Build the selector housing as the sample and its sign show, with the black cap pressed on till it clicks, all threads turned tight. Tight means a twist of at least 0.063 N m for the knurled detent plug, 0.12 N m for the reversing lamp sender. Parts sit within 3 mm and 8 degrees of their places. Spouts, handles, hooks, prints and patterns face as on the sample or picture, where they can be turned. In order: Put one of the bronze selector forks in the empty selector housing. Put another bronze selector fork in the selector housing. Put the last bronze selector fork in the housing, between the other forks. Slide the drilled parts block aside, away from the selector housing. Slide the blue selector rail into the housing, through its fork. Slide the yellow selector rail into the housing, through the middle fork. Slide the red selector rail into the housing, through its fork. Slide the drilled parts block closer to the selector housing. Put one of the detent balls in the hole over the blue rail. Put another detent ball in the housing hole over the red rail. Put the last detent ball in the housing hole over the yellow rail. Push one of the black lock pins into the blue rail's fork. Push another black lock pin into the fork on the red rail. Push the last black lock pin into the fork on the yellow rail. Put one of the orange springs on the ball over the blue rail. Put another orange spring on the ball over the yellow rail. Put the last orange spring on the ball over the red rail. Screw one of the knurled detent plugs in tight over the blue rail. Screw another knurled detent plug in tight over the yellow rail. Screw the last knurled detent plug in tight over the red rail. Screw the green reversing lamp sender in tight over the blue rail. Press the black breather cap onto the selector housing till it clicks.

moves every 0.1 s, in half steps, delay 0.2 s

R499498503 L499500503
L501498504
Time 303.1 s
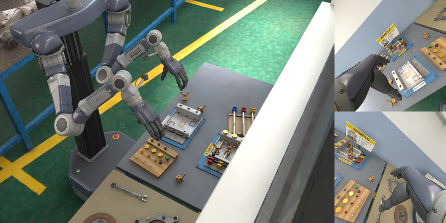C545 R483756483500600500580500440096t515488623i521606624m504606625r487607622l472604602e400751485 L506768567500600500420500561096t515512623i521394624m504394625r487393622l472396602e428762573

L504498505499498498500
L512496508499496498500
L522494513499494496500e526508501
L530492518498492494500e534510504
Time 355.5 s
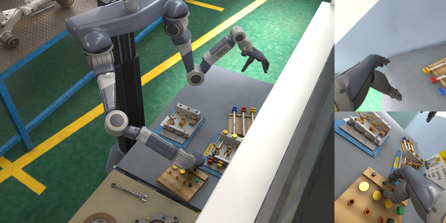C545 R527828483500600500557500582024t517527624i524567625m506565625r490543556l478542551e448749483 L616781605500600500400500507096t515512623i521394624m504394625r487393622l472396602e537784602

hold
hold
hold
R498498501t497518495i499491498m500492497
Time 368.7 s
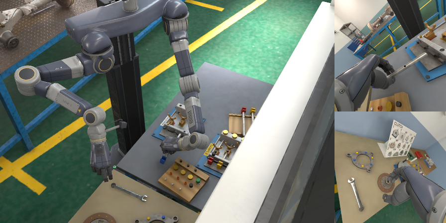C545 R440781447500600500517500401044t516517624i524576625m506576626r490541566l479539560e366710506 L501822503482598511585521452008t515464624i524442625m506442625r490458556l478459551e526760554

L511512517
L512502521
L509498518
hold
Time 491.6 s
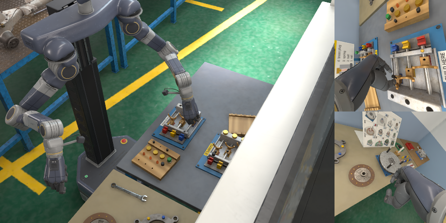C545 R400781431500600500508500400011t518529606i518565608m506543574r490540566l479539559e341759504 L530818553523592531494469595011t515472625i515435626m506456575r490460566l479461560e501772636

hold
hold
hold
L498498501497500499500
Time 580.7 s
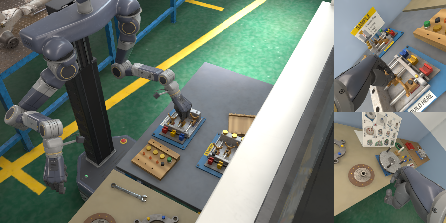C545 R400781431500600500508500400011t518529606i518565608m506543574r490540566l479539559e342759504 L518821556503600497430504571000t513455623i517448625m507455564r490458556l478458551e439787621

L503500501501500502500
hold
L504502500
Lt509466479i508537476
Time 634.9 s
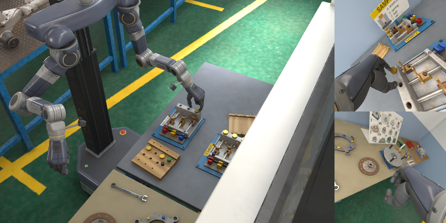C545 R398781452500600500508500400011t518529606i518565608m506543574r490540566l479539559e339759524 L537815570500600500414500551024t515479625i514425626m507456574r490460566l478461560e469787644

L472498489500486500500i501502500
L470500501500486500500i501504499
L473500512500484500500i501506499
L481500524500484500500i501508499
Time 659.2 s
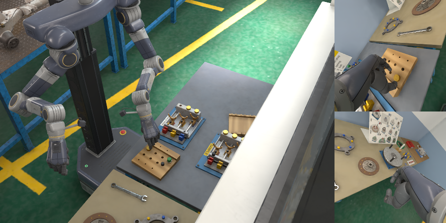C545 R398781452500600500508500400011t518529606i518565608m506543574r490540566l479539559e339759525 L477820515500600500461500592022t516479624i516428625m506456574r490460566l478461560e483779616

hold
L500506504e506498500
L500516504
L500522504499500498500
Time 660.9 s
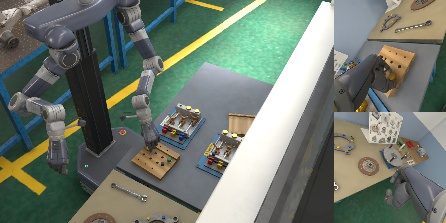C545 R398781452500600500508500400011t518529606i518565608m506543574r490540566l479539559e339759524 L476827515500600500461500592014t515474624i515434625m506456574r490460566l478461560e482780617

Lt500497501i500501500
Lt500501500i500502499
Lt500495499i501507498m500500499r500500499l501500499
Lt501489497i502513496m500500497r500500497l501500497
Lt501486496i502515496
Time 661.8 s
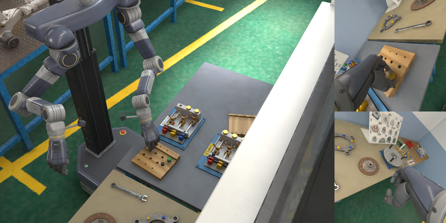C545 R398781452500600500508500400011t518529606i518565608m506543574r490540566l479539559e339759524 L476827515500600500461500592010t515471624i515437625m507456571r490460563l479461557e482780617

L511446517500496500500m500500497r500500497l500500498
L522446536500494500500
L536456557500490500500m500500497r500499498l500499498
L548466576500486500500
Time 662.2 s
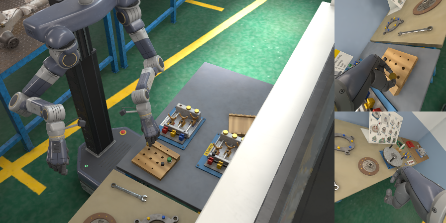C545 R398781452500600500508500400011t518529606i518565608m506543574r490540566l479539559e339759525 L477818516500600500460500592010t515471624i515438625m507456567r490460559l479461553e483779618

L554476586500484500500m500500497l500499499e473522566
L555486590502484499500m500499498r499499499l500499499
L555492590502484499500
L557492590500484500500
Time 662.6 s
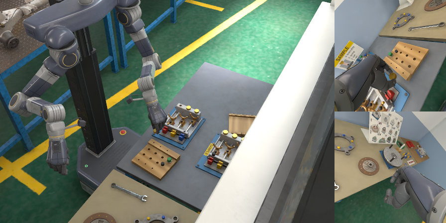C545 R398781452500600500508500400011t518529606i518565608m506543574r490540566l479539559e339759524 L487810531500600499451501587010t515471624i515438626m507456564r490460557l479459552e479784630

L557492590500484500500r500498499l500499500
L557494590502482499500
L557494590502482499500
L557496590502484499500
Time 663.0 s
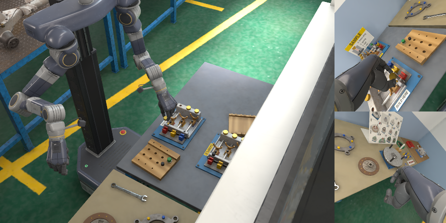C545 R398781452500600500508500400011t518529606i518565608m506543574r490540566l479539559e339759524 L500808551500600499441501581010t515471624i515438626m507455563r490458556l478458551e463788641

L554500586500484500500
L549506580500486500500
L539510562502490499500
L522514536502494499500
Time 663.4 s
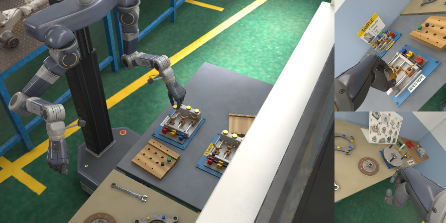C545 R398781452500600500508500400011t518529606i518565608m506543574r490540566l479539559e339759524 L512808570500600499431501573010t515471624i515438626m507455563r490457556l478458551e448788643

L511514517500496500500
hold
L501500504
hold
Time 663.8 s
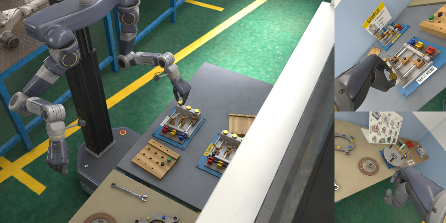C545 R398781452500600500508500400011t518529606i518565608m506543574r490540566l479539559e339759524 L518811579500600500427500569010t515471624i515438626m507455563r490457556l478458551e443788642

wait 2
L499506503
L499512503497500499500
L499512503
L499508503497504499500
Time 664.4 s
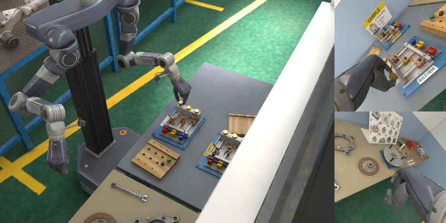C545 R398781452500600500508500400011t518529606i518565608m506543574r490540566l479539559e339759524 L518811579500600500427500568010t515471624i515438626m507455563r490457556l478458551e443788642

L499504503500530500500
L499502503500558500500
L501498502499572498500t502487496
L501498502499574498500
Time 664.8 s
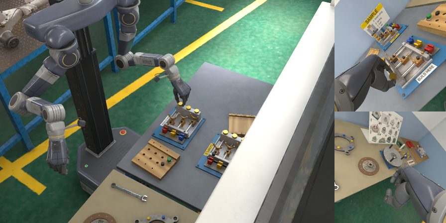C545 R398781452500600500508500400011t518529606i518565608m506543574r490540566l479539559e339759524 L518814579501600499434501575010t515471624i515437626m507455563r490457556l478458551e442788641

L499498503500574500500
L499498503500570500500
L501498502499544498500
hold
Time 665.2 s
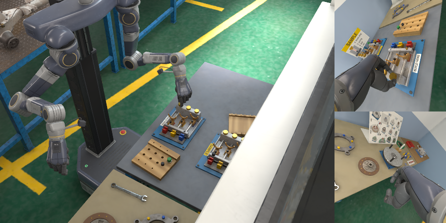C545 R398781452500600500508500400011t518529606i518565608m506543574r490540566l479539559e339759524 L518814579501600499482502598011t516472624i515438626m507455563r490457556l478458551e454789642

L499498503
hold
Lt501490498i502511497
L500500506503500501500t500497499i500504499
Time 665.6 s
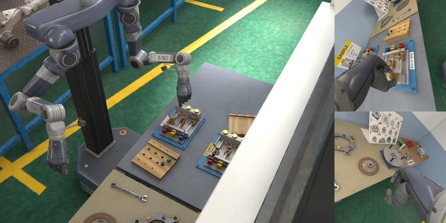C545 R398781452500600500508500400011t518529606i518565608m506543574r490540566l479539559e339759524 L518814579501600498502502600011t516472624i515438626m507455563r490457556l478458551e460788643

L499502509t500501500i500499500
L500502511503500501500t500503500i500499500
L497502514t500504500i500498499
L487502518501494502500t500505500i500498499
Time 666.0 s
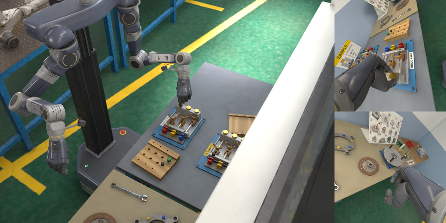C545 R398781452500600500508500400011t518529606i518565608m506543574r490540566l479539559e339759524 L518814579501600499502501600012t516472624i515436626m507455563r490457556l478458551e460788643

L477502524501488502500t500506500i501494499m500501505r500500503l501502503
L478502532502486499500i501495499m500501506r500501504l500501503
L486502537502486499500t499502500m499500506r500502507l500501504
L500500534500486500500i500502499m499500506l500501502
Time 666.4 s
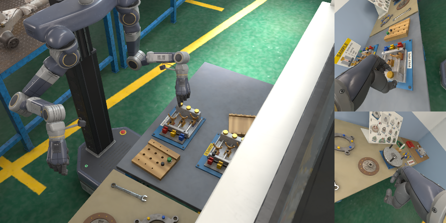C545 R398781452500600500508500400011t518529606i518565608m506543574r490540566l479539559e339759524 L515814582500600499498501600022t516477624i515426626m507455564r490457557l478458552e455789642

L515500529500486500500i499504500m500501505r500500503l501502504
L528500517500486500500i499504500m500501504r500500502
L537500507499484498500i498503500r500500502
L533502492500484500500i498497501l500500502
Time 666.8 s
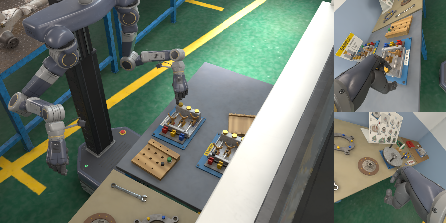C545 R397781452500600500508500400011t518529606i518565608m506543574r490540566l479539559e339759524 L513814588500600500489500599024t515479624i518425625m506456572r490459563l478460556e448789641

L519502478500486500500i498494501r500501501
L503502469500486500500i498493501
L490500467500486500500i498493501
L477500474500486500500i499495501
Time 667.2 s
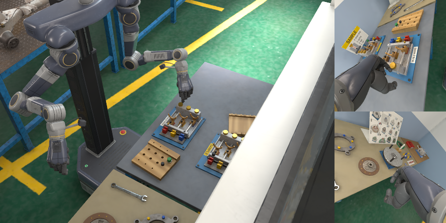C545 R398781452500600500508500400011t518529606i518565608m506543574r490540566l479539559e339759524 L520814587500600500478500597020t515479624i515431625m506457574r490459565l478461559e451789641

L468500482500488500500i500497500
L464500496500488500500
L467500510500486500500i500502500
L479500523500486500500i501503500e447492484
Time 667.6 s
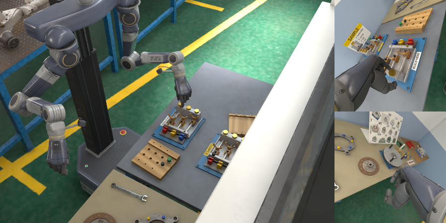C545 R398781452500600500508500400011t518529606i518565608m506543574r490540566l479539559e339759524 L516814582500600500468500595025t515479624i514423626m506457574r490460566l478461559e447789641

L490500530500486500500i501505500
L505500530500486500500i500507499
L518500530499486498500i499506499
L530500523501484497500i498503499
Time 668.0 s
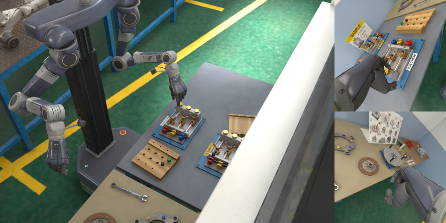C545 R397781452500600500508500400011t518529606i518565608m506543574r490540566l479539559e339759524 L510814585499600500458500591024t515479624i516424626m506457574r490460566l478461559e435787638

L534500506500486500500
L528502489500486500500i498496501
L519502478500486500500i499494501
L505502468500488500500i499493501
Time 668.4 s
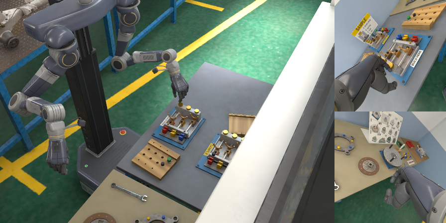C545 R398781452500600500508500400011t518529606i518565608m506543574r490540566l479539559e339759524 L515814588500600500450500586020t515479624i515433624m506457574r490460566l478461559e437787638

L492500467500488500500
L477500474500488500500i500497501
L470500483500486500500
L469500497500486500500i501502500
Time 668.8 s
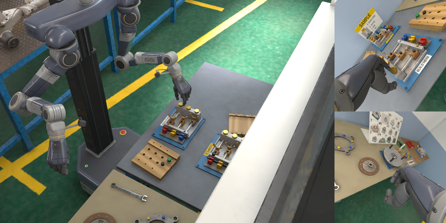C545 R398781452500600500508500400011t518529606i518565608m506543574r490540566l479539559e339759524 L517814582500600500440500580024t515479624i514424625m506457574r490460566l478461559e439787640

L469500509500488500500
L478500521500488500500i501505499
L490500530500486500500i501506499
L506500532499486498500i500506499
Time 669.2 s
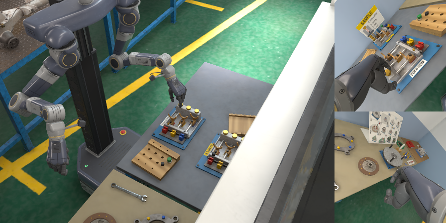C545 R397781452500600500508500400011t518529606i518565608m506543574r490540566l479539559e339759524 L510815581500600500432500574025t515479624i515422626m506457574r490460566l478461559e429785639

L517500534499486498500i499506499
L519500538502488499500i498507499
L520500542504490499500i497508499
L535500532501486497500i496505499
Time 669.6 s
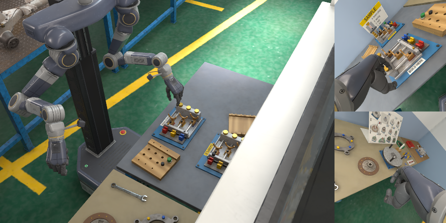C545 R397781451500600500508500400011t518529606i518565608m506543574r490540566l479539559e339759524 L509815584499600499428500569025t515479624i519423626m506457574r490460566l478461559e425783638

L539500502500486500500i498499500
L536500478502486499500i499497501
L526500462500488500500t500497501i499502501
L509498456500488500500t500496500i500504500
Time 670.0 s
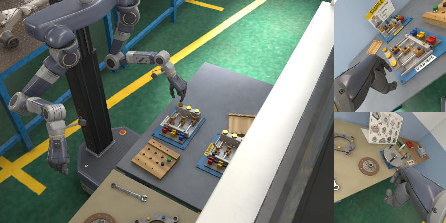C545 R398781452500600500508500400011t518529606i518565608m506543574r490540566l479539559e339759524 L515815589500600500422500563021t515479624i516430625m506457574r490460566l478461559e429785637

L498496460499494498500t500495500i500506499
L495498476499526498500t500495500i500506500
L498498494498552501500i500504500
L501498502498540501500t500496500i500504500
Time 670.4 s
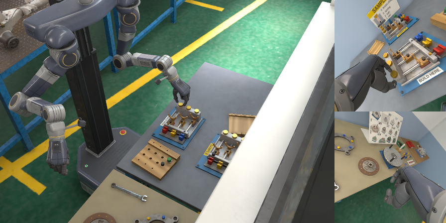C545 R398781452500600500508500400011t518529606i518565608m506543574r490540566l479539559e339759524 L518815580500600501417500556016t515476624i515433625m506457574r490460566l478461559e439787640

Lt500496500i500501500
Lt500494499i501506499
Lt501484495i503517494m500500497r500499498l501499498
Lt502475490i505526489r500500497
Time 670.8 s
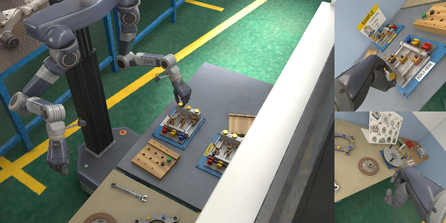C545 R398781452500600500508500400011t518529606i518565608m506543574r490540566l479539559e339759524 L518814579500600500434500576012t515473625i515436626m506457574r490460566l478461559e442788641

Lt503473489i505527488m500500497r500500497l501500497
Lt502473490m500500497r500500497l500500498
L498500501500502500500i499526489m500500497r500500497l500500498
Lt504475491i504523491m500500497r500500497l500500498
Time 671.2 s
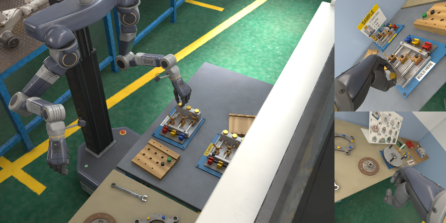C545 R398781452500600500508500400011t518529606i518565608m506543574r490540566l479539559e339759524 L518815579500600500434500575008t516471624i521438625m506457571r490460563l479460557e442788641

Lt505472489i504525489m500500497r500500497l501499498
Li502526489m500500497l500499498
Lm500500497r500499497l500499498
L498500501500514500500t503473490i500526488m500500497l500500498
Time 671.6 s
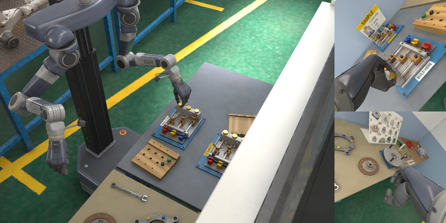C545 R398781452500600500508500400011t518529606i518565608m506543574r490540566l479539559e339759524 L518815579500600500435500576008t516470624i520438625m506457567r490460559l479460554e442788641

L499500503500538500500t503476491i500523490m500499498l500499498
L501500504500556500500t504477492i502522491r499499499
L501500504500562500500t503475491i504523490m500499499
L501500504500554500500t501473490i505526489r500498499
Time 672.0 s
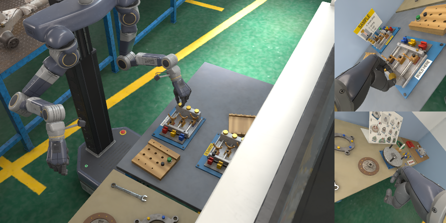C545 R398781452500600500508500400011t518529606i518565608m506543574r490540566l479539559e339759524 L517815578500600500445500584008t516471624i515438625m506456564r490459557l479459552e444788641

L499500503500500500500t498473490
hold
Lt496474490
hold
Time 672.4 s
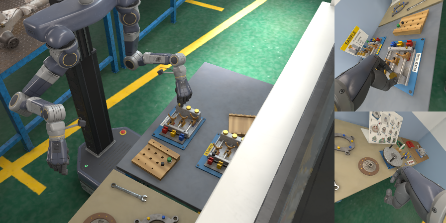C545 R398781452500600500508500400011t518529606i518565608m506543574r490540566l479539559e339759524 L518815579500600500467500594008t521470624i515438625m506455563r490457556l478458551e450789642

hold
Lt497475491i505526489
L501498502t498488497i502513496
Lt500501500i500499500
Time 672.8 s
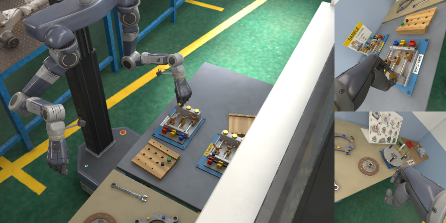C545 R398781452500600500508500400011t518529606i518565608m506543574r490540566l479539559e339759524 L518815579500600500466500594008t520470624i515438625m506455563r490457556l478458551e450789642

Lt500501500i500498500
L499496503t500502500i500497500
L499486503t500503500i500497500
L499476498t500501500i500498500m500500501
L496472482t498503500i500496500m500501505r500501502l500500502
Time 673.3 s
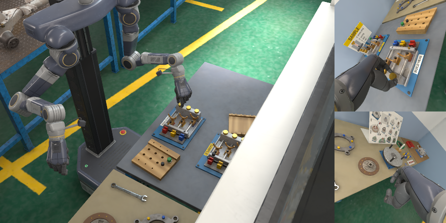C545 R398781452500600500508500400011t518529606i518565608m506543574r490540566l479539559e339759524 L518814579500600501466500594013t520473624i515435625m506455563r490457556l478458551e450789642

L491474460t497503500m500501506r500502506l500501503
L487482432t496502500m500500506r500501504l501503504
L484492412500498500500t497501500i500499500m500500504r500501503l501502505
L480498403m500499504r500502504l500500503
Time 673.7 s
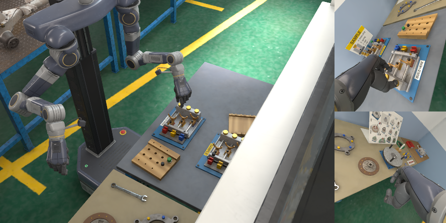C545 R398781452500600500508500400011t518529606i518565608m506543574r490540566l479539559e339759524 L517808572500600501466499594018t518476624i515431625m506456568r490459560l478459553e455789643

L479502399497498499500m500500502l500500503
L479504399m500500502
L479504399498498501500m500500502r500500502
L479504399498498501500l500500501
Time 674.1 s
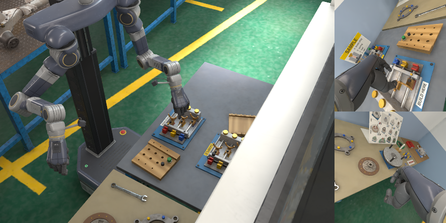C545 R398781452500600500508500400011t518529606i518565608m506543574r490540566l479539559e339759524 L512808550500600501465499594019t516477624i515430625m506456572r490461564l478461558e471787640

L481504398m500500502r500499501e560468437
L481504398497498499500e550464430
L482504400497496499500
L480508401
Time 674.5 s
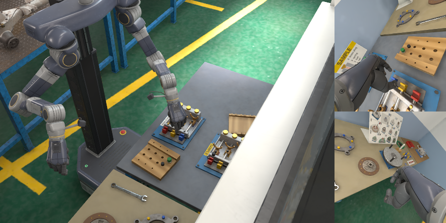C545 R398781452500600500508500400011t518529606i518565608m506543574r490540566l479539559e339759525 L508810527500600501464499593019t516477624i515430625m506456574r490460565l478461559e486780628

L480512403498498501500
L483520410
L487528426
L492528456
